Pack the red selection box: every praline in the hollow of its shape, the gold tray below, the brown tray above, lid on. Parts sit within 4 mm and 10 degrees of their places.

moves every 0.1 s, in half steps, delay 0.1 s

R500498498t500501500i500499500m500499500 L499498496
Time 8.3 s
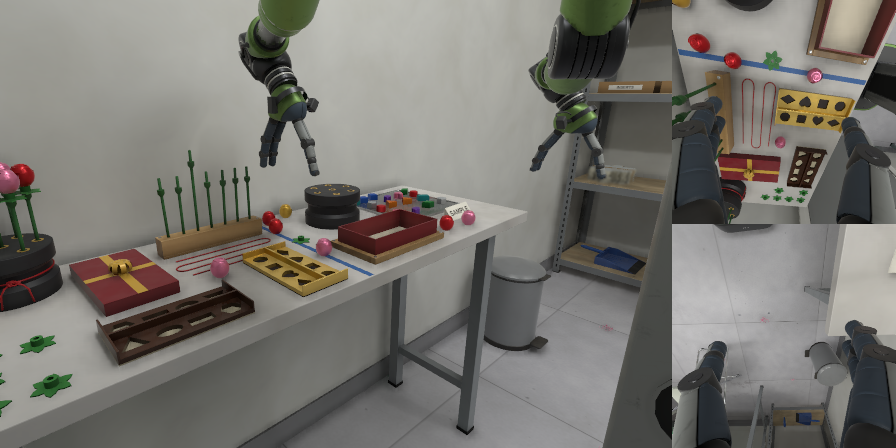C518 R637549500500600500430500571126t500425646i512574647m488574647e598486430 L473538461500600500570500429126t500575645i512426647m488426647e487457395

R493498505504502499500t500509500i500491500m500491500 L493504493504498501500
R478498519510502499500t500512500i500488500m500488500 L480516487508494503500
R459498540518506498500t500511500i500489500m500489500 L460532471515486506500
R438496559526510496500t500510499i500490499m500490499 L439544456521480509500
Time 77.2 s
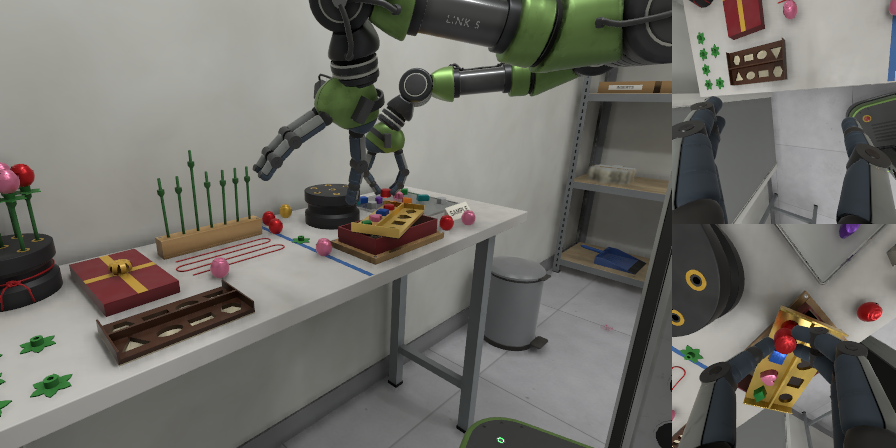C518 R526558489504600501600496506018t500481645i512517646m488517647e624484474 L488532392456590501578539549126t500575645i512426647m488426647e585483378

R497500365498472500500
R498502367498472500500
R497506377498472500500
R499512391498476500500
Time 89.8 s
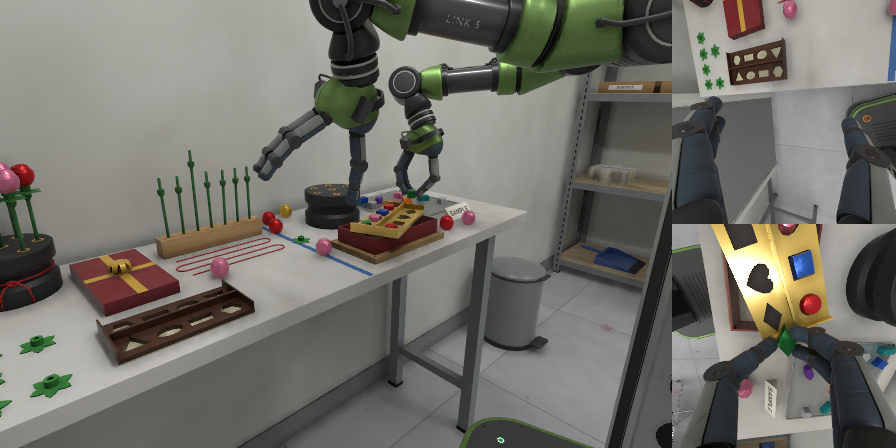C518 R542559488485599505420485558013t500485645i512515647m488515646e618483475 L488532391456590501578539549126t500575645i512426647m488426647e585483378

R498516486498482488500
hold
hold
hold
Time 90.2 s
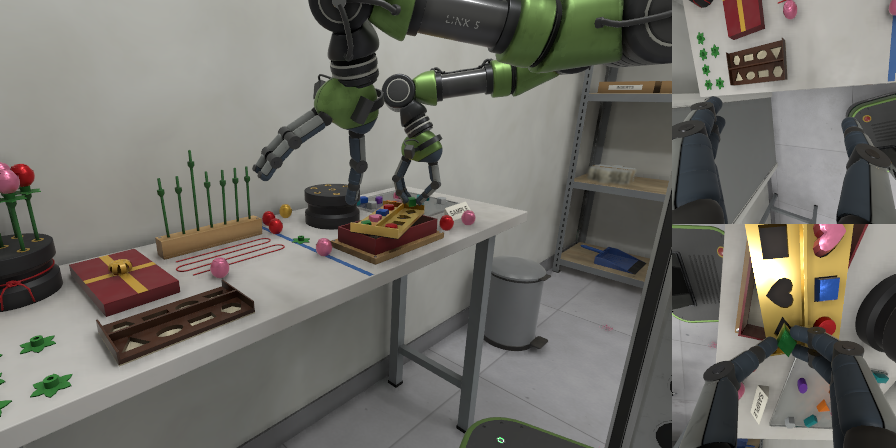C518 R541562484490599503411490545013t500485645i512515647m488515646e614483475 L488532392456590501578538549126t500575645i512426647m488426647e585483378

R502498500
hold
hold
hold
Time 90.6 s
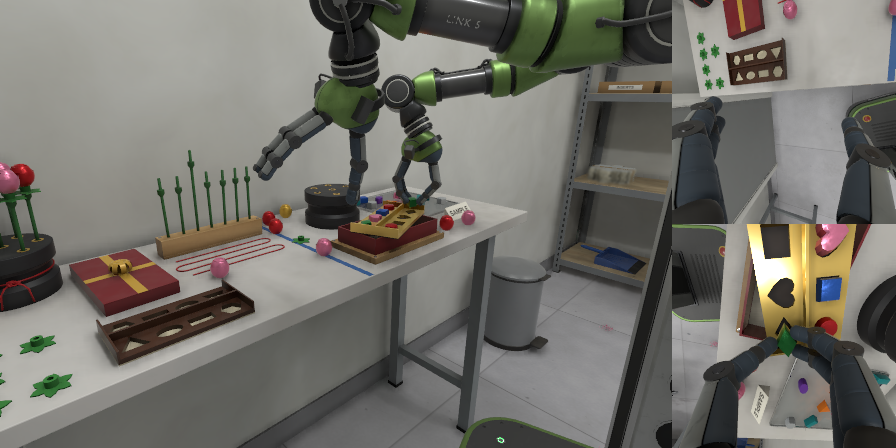C518 R542562484490599503411490545013t500485645i512515647m488515646e613483475 L488532391455590501578539549126t500575645i512426647m488426647e585483378

hold
hold
R502500502
hold
hold
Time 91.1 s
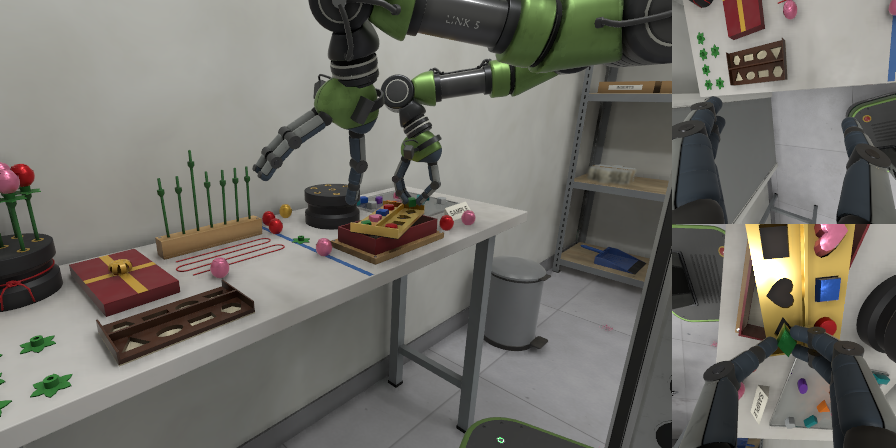C518 R541562484490599503411490545013t500485645i512515647m488515646e613483475 L488532392456590501578539549126t500575645i512426647m488426647e585483378

hold
R502502500500502502500
R502508500500506502500
R502514500498506498500
R502516500497504494500
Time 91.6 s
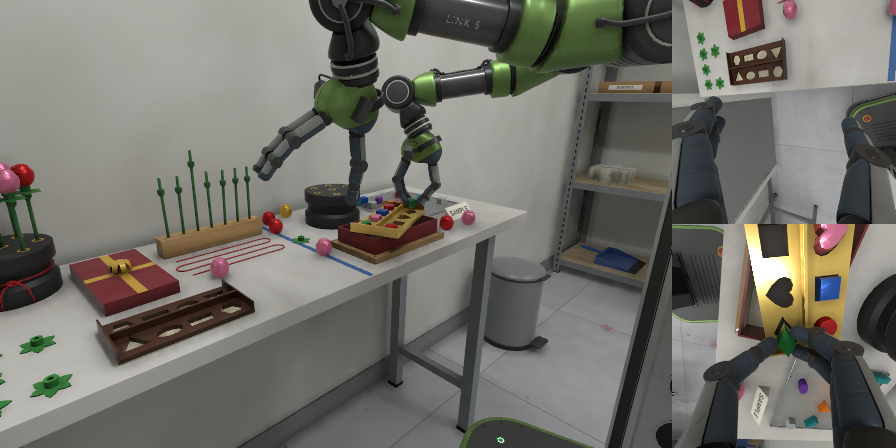C518 R541563485490599503412490546013t500485645i512515647m488515646e614483475 L488532392456590501578539549126t500575645i512426647m488426647e585483378

R500514502497502492500
R500510502499500494500
R500508500499500494500
hold
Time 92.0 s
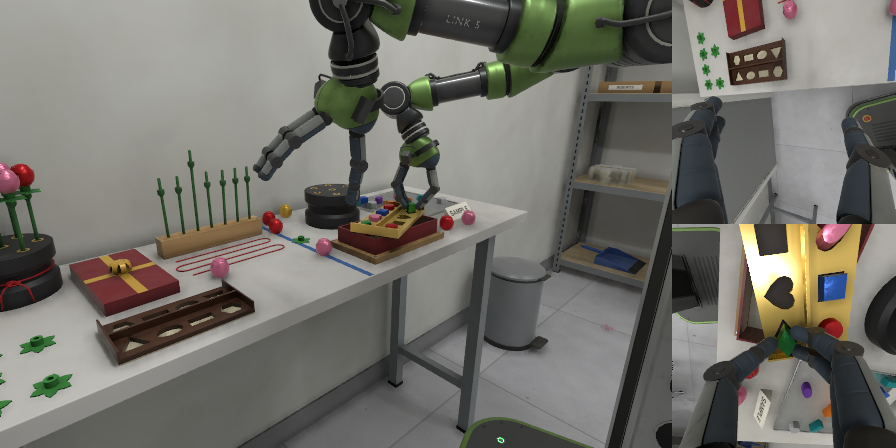C518 R541565485493600502412493548013t500485645i512515647m488515646e610482476 L488532392456590501578539549126t500575645i512426647m488426647e585483378

R502502500499500496500
hold
hold
hold
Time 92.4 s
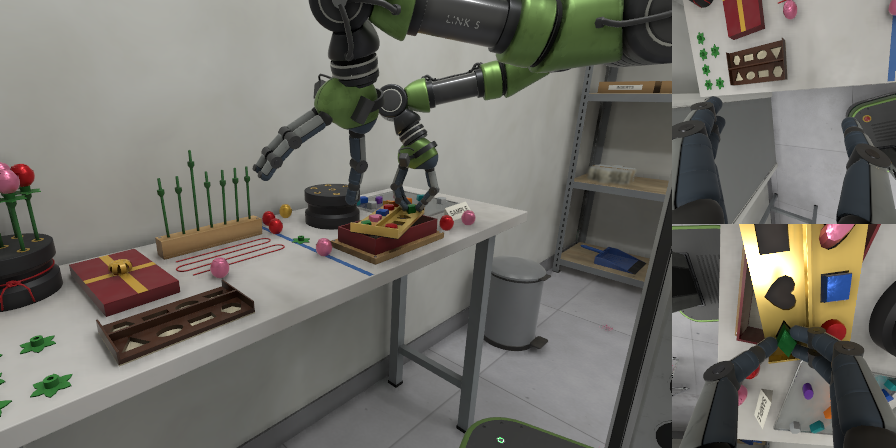C518 R541566485496600501412496548013t500485645i512515647m488515646e608482477 L488532391456590501578539549126t500575645i512426647m488426647e585483378

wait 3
Rt500503499i500497499m500498499
Rt500501500i500499500m500499500
Rt500498500i500502500m500502500
Rt500498500i500502500m500502500
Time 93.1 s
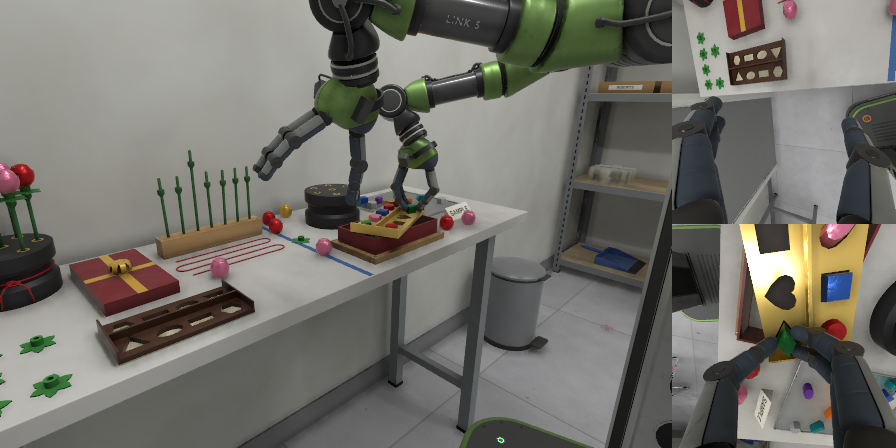C518 R541566485496600501412496548014t500484645i512516647m488515646e608482477 L488532391456590501578539549126t500575645i512426647m488426647e585483378

Rm500502500
hold
R502492500501500506500i500501500m500499500
R502476500502502514500
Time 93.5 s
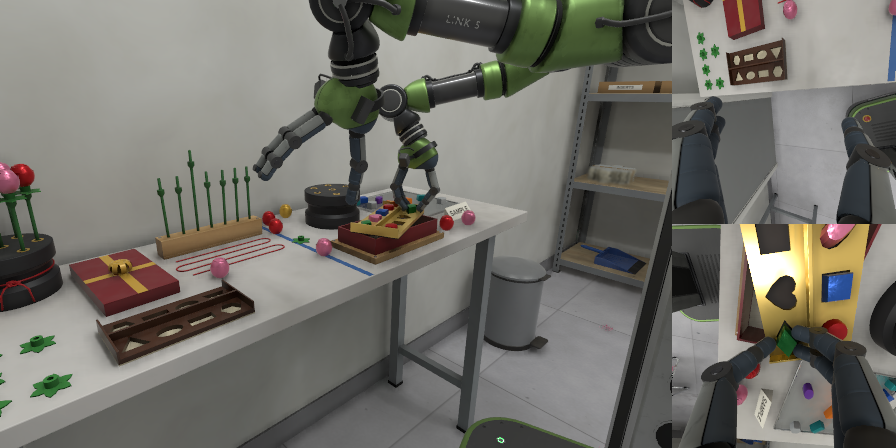C518 R541566485496600501412496548018t500482646i512517647m488517646e608482477 L488532391456590501578539549126t500575645i512426647m488426647e585483378

R504464499502504518500
R504460499502502514500t500499500m500500501
R504470499501502508500
Rm500501500
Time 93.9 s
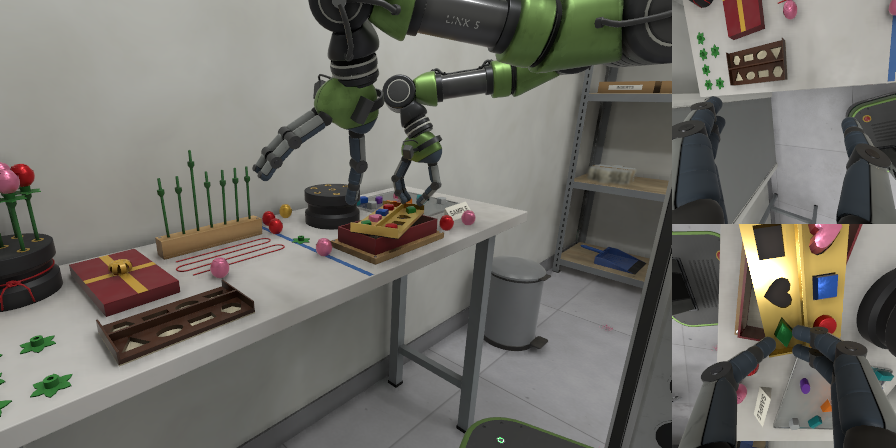C518 R541561485488599503413488549018t500482646i512518647m488517646e615483475 L488532392456590501578539549126t500575645i512426647m488426647e585483378

R500494500
hold
hold
hold
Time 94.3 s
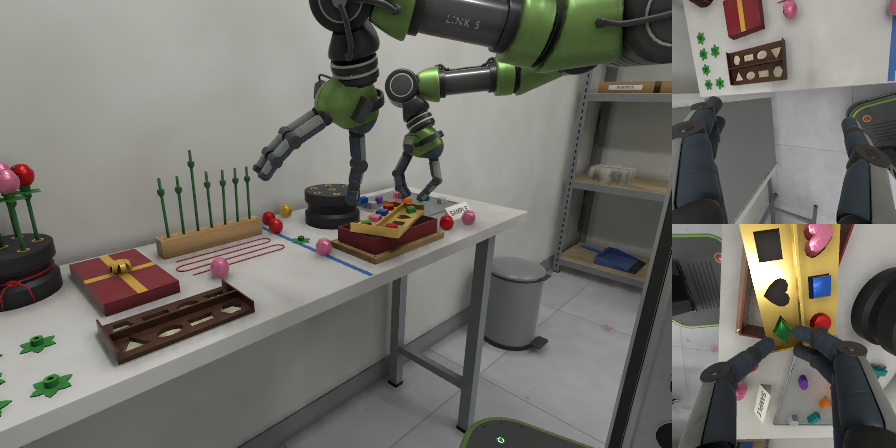C518 R541560485487599503414487549019t500481646i512518647m488517646e616483475 L488532392456590501578539549126t500575645i512426647m488426647e585483378

hold
hold
R502490498503494508500t500502499i500498499
R502484498506486515500t500505498i500496498m500497499
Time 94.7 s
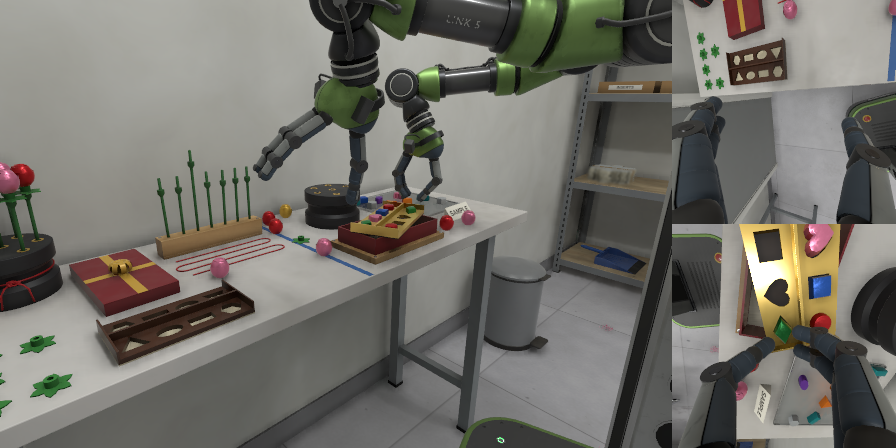C518 R541559485487599503414487549019t500481646i512518647m488517646e616483475 L488532391456590501578539549126t500575645i512426647m488426647e585483378

R499482496510466517500t500501500i500499500m500500501
R497484494512448514500t500503499i500498499m500498499
R495490493513432508500t500503499i500497499m500497499
R491494493514424502500t500501501i500499501m500498500
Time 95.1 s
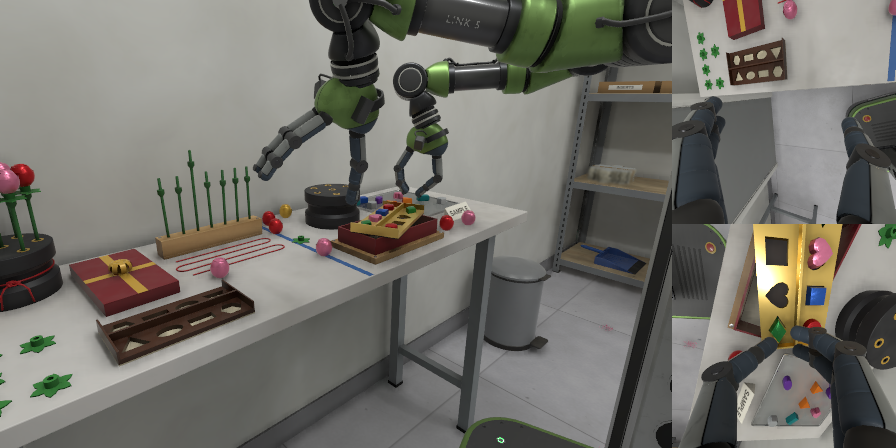C518 R541557484477597505407477529014t500484644i512515646m488516646e621484474 L488532391456590501578539549126t500575645i512426647m488426647e585483378

R491498493516420496500t500500501i500500501m500499500
R489498493515420490500t500502500i500498500m500498500
R491498493514422486500t500501500i500499500m500500501
R491498491511422480500t500499501i500500501
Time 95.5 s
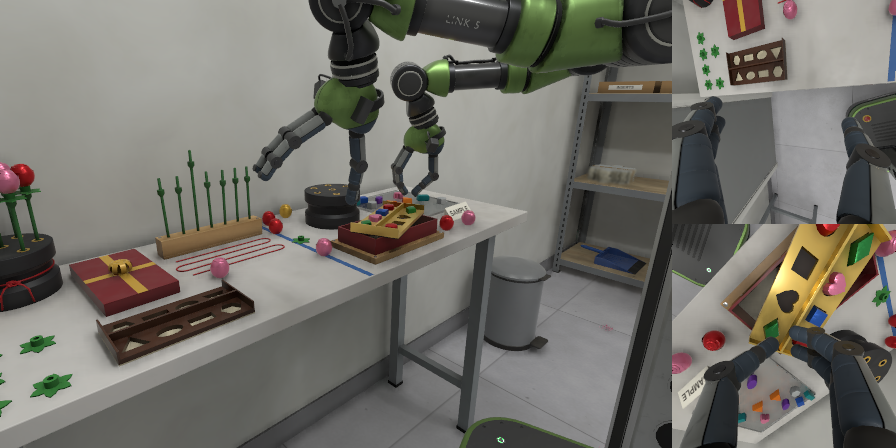C518 R538556483479598502405480475010t500487645i512513646m488514646e618484473 L488532392456590501578539549126t500575645i512426647m488426647e585483378

R491498491511422476500t500498501i500501501
R489496491508424473500
R489498491507424479500
R489498491506422485500
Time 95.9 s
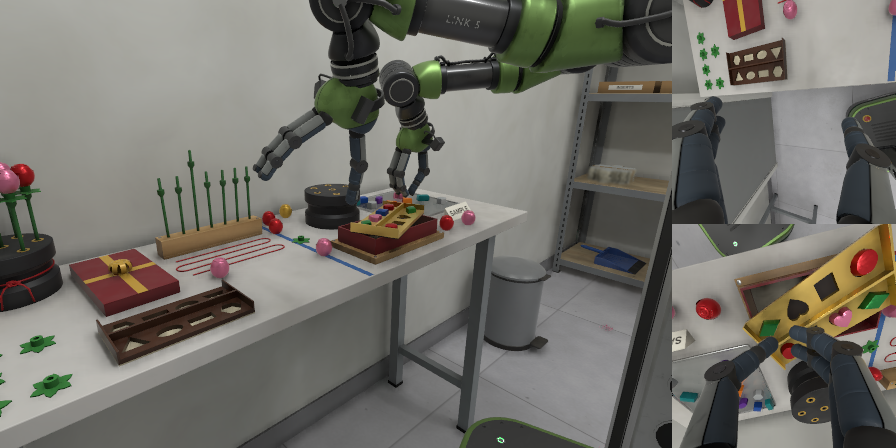C518 R537556482492600500421494439012t500485646i512514647m488515647e613483472 L488532391456590501578539549126t500575645i512426647m488426647e585483378

R491498493503418492500
R491498493501418496500
R493498493501418496500
R491498491501418496500
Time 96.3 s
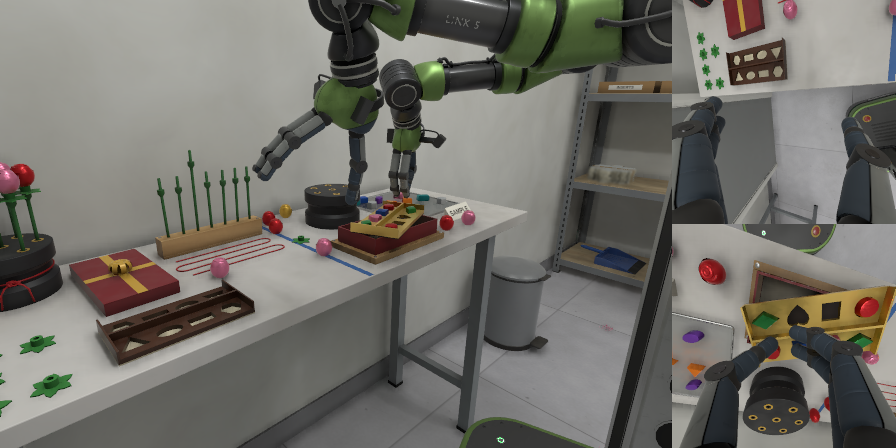C518 R535556480497600499458498409013t500485646i512514647m488515647e613483471 L488532391456590501578538549126t500575645i512426647m488426647e585483378

R491498491499418496500
R491498493499418496500
R491498493497418496500
R491498493498418498500
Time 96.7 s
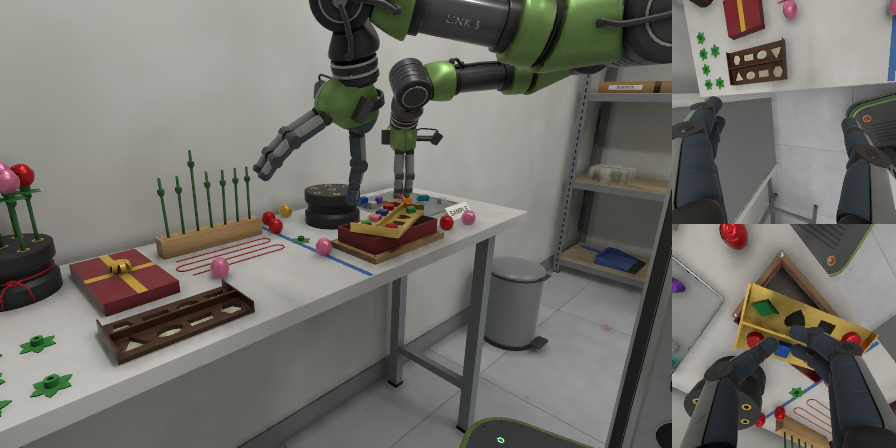C518 R532556479502600499512499401013t500485646i512514647m488515647e618484471 L488532391456590501578538549126t500575645i512426647m488426647e585483378

R491498493496418499500
R491498493496418499500
R491498493496420499500
R491498493496420499500
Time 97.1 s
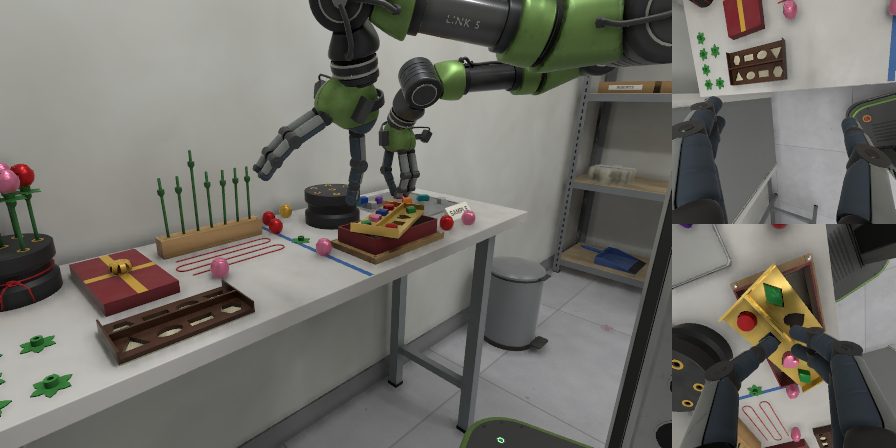C518 R531556478504600497553496415013t500485646i512514647m488515647e622484472 L488532391456590501578539549126t500575645i512426647m488426647e585483378

R491500493496424499500
R491504493496432499500
R495510495496448499500
R498516498496466501500
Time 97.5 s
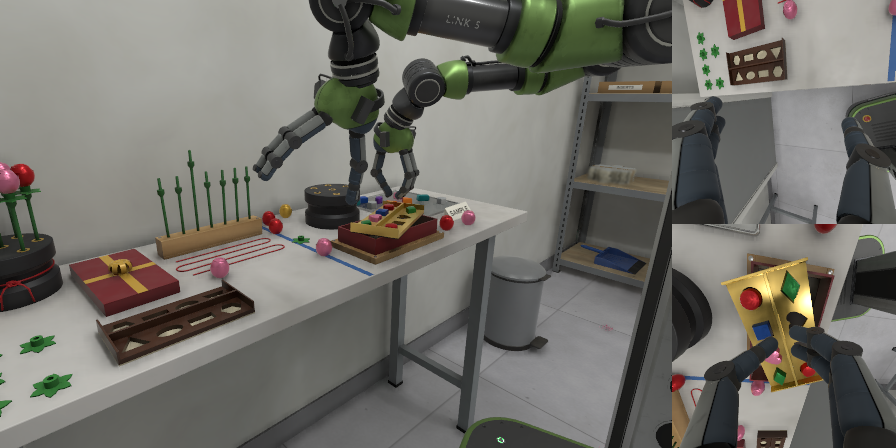C518 R529556476506600497584493446013t500485646i512514647m488515647e625484472 L488532392456590501578539549126t500575645i512426647m488426647e585483378

R502514500498482500500
hold
R502500500
hold
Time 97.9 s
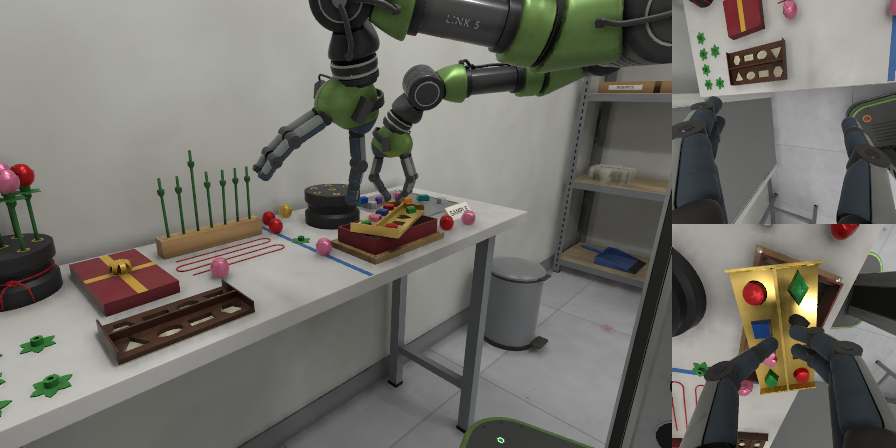C518 R529558476507600497589492456013t500485646i512514647m488515647e625484472 L488532391456590501578539549126t500575645i512426647m488426647e585483378

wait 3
R494510485
R488522473
R486532470498498500500
R491534479
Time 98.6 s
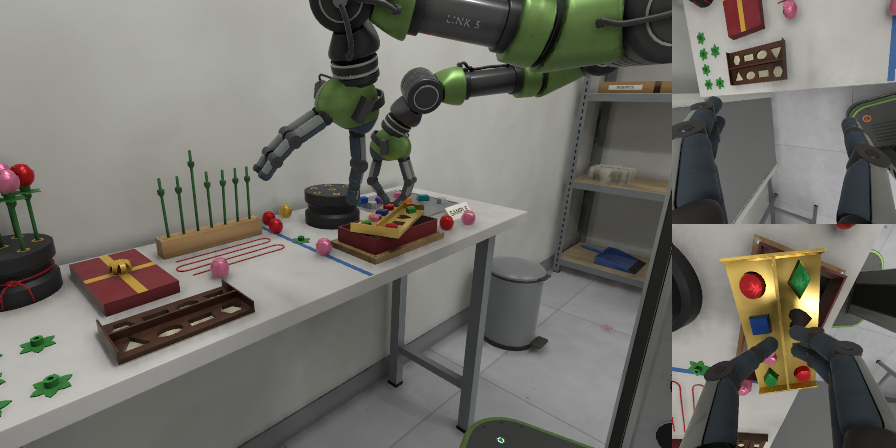C518 R527561474507600497589492456013t500485646i512514647m488515647e624484472 L488532392456590501578539549126t500575645i512426647m488426647e585483378

R497534490
R501528496500500500500
hold
R502508500
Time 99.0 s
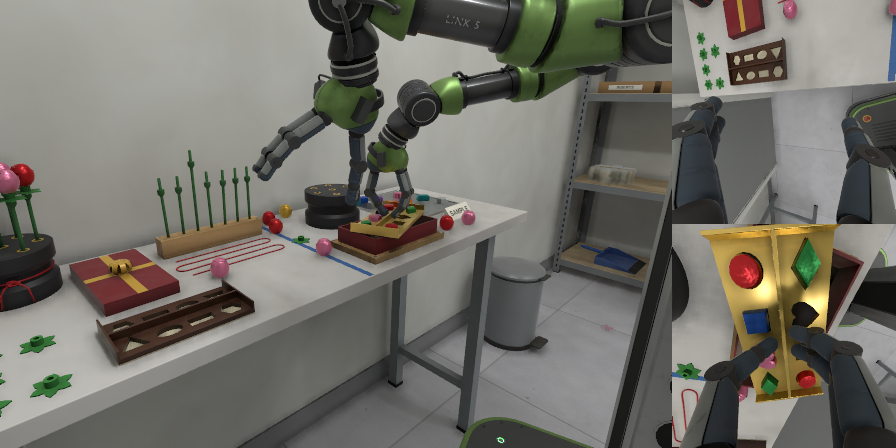C518 R526566472507600496590492456013t500485646i512514647m488515647e621484472 L488532391456590501578538549126t500575645i512426647m488426647e585483378

hold
R504502499
hold
Rt500503501i500495500m500495500
Rt500504501i500494500m500494500
Rt500505500i500494499
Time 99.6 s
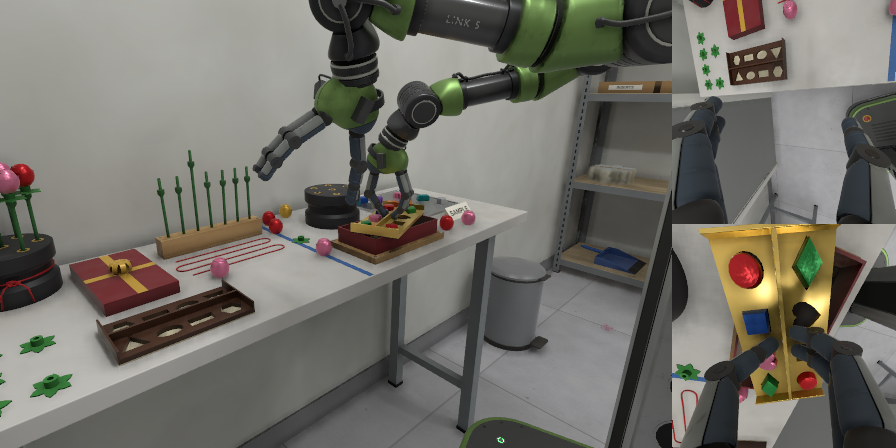C518 R526566472507600496590492456011t500486645i512514647m488514647e620484472 L488532392456590501578539549126t500575645i512426647m488426647e585483378

Ri500494500m500494500
Rt500503498i500496498m500497498
Rt500506497i500494497m500495497
R502500502t500506497m500495497
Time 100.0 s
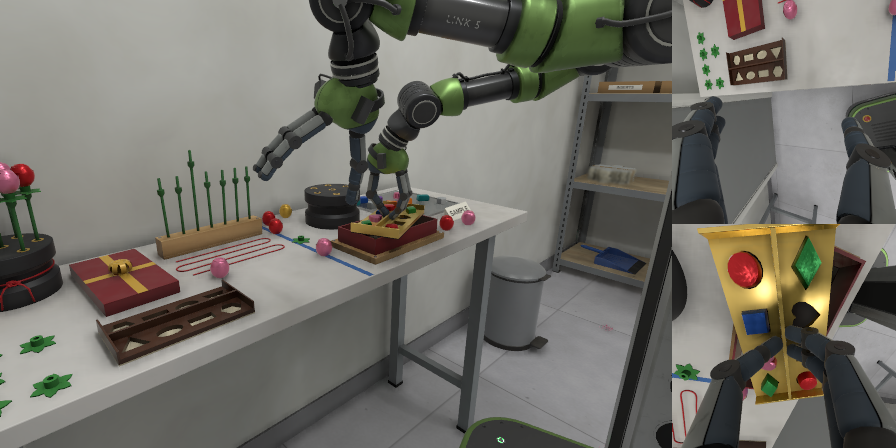C518 R526566471507600496590492456001t500490645i512509647m488509647e620484472 L488532391456590501578539549126t500575645i512426647m488426647e585483378

R500494502500504500500t500508497i500493497m500493498
R502488500500510500500t500508497i500492497m500493498
R502488500500520500500t500509497m500492497
R502492498500528500500t500510496i500491497
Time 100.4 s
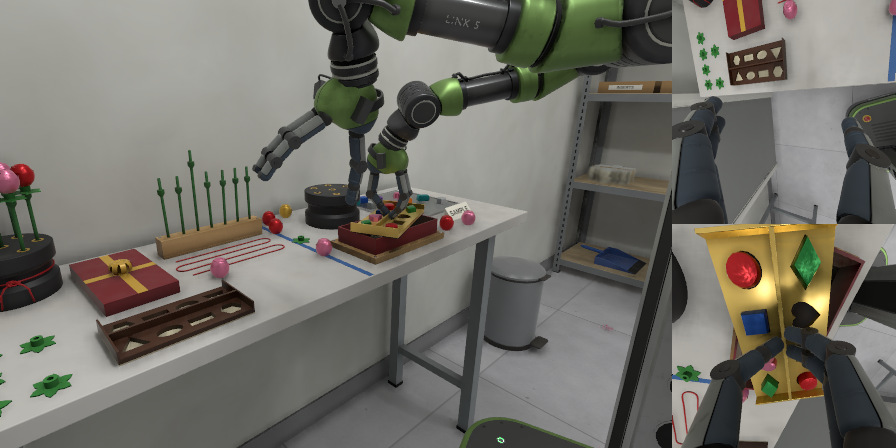C518 R526566472507600496589492454000t500491644i512508646m488508647e620484472 L488532392456590501578539549126t500575645i512426647m488426647e585483378

R500496498500538500500
R500496498502542500500t500511495i500490496m500490496
R500496500502540500500
R500496500502534500500t500513494i500489495m500489495
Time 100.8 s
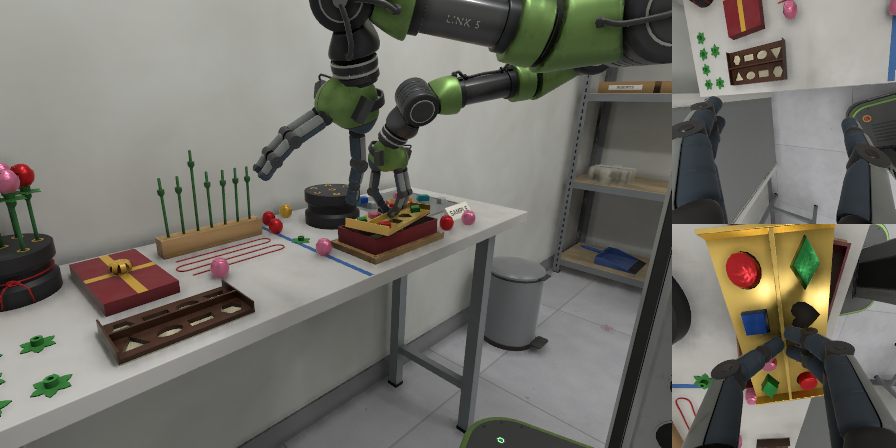C518 R526565471506600495578492438000t500492645i512508647m488508647e619484471 L488532391456590501578539549126t500575645i512426647m488426647e585483378

R502498500500524500500
R502500500500514500500t500514493i500487494m500488495
hold
R502500500
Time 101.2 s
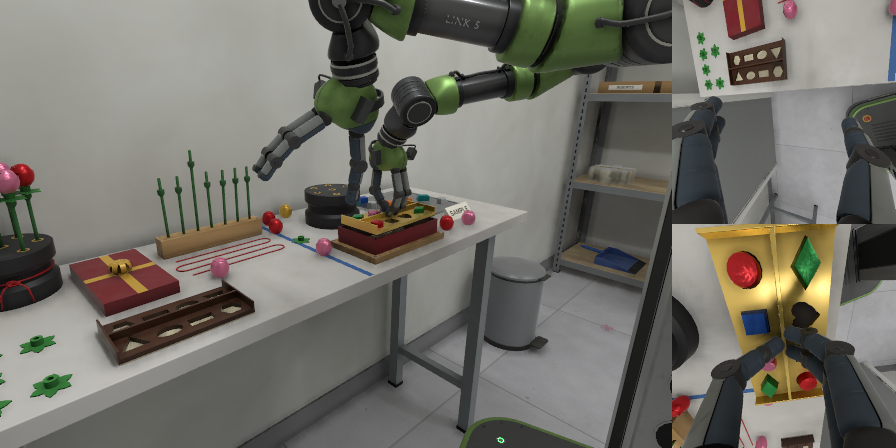C518 R526565471506600494566492426000t500492645i512508647m488508646e617483471 L488532391456590501578538549126t500575645i512426647m488426647e585483378

hold
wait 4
R502500500500502502500
R502500502502502502500
R502500502502502502500
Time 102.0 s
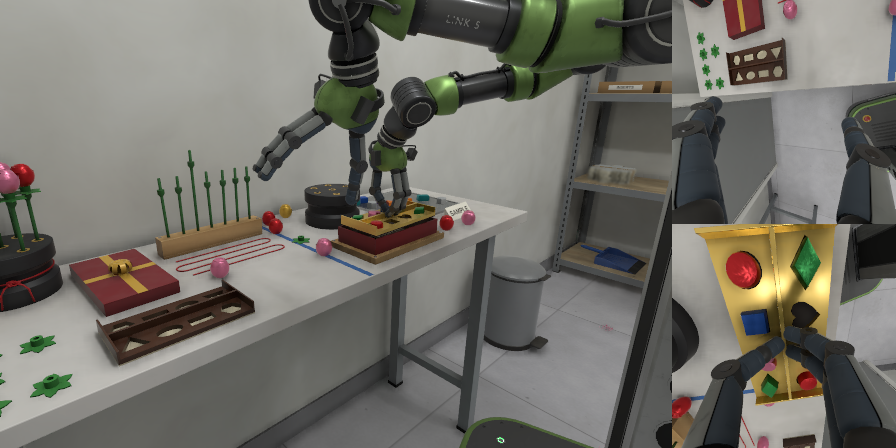C518 R526565471505600494566492425000t500492645i512508647m488508647e616483471 L488532391456590501578539549126t500575645i512426647m488426647e585483378

R503500504502502502500
R502502502502502502500
R504504499504500501500
R503504495504500501500
